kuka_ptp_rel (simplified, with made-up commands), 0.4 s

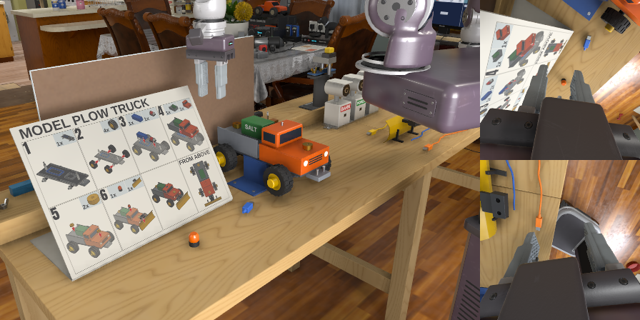R joints 28 29 32 106 2 12 17, 350 -339 970, 1 0 -100, -73 -69 -1, 66. L joints 43 14 37 92 0 37 -91, 334 447 1076, 1 0 -100, -73 -68 -1, 35. Torso joints 844. Base. Camera -576 747 1329, 85 -34 -40, -38 -93 -2

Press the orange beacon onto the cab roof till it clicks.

R: PTP_REL {A1 -0.01, A2 0.06, A3 -0.03, A4 -0.07, A5 -0.05, A6 0.05, A7 0.06}
L: PTP_REL {A1 13.19, A2 3.36, A3 3.24, A4 -0.03, A5 -0.40, A6 -6.91, A7 1.93}
